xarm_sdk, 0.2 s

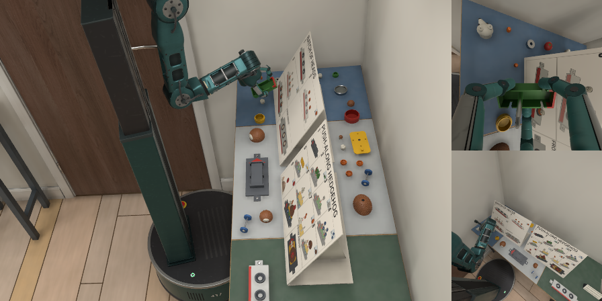R 364 157 98, 49 28 -83, 75 -62 23, 50, tips 0 -32 151, 28 16 152, -31 18 152. Base. Camera 101 -1361 1417, 3 68 -73, 98 -18 -12
arm.set_servo_cartesian([363.6, 157.2, 97.6, 164.3, -30.8, 58.8])
arm.set_gripper_position(287)
arm.move_thumb(0.0, -31.7, 151.4)
arm.move_index(27.6, 15.9, 151.5)
arm.move_middle(-31.3, 18.1, 152.1)
base.move(0.0, 0.0, 0.0)

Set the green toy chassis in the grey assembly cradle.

arm.set_servo_cartesian([371.2, 152.9, 108.8, 152.5, -24.8, 81.0])
arm.set_gripper_position(201)
arm.move_thumb(0.0, -28.1, 150.9)
arm.move_index(19.6, 14.9, 149.5)
arm.move_middle(-19.5, 11.2, 148.5)
base.move(-0.2, 0.0, 0.0)
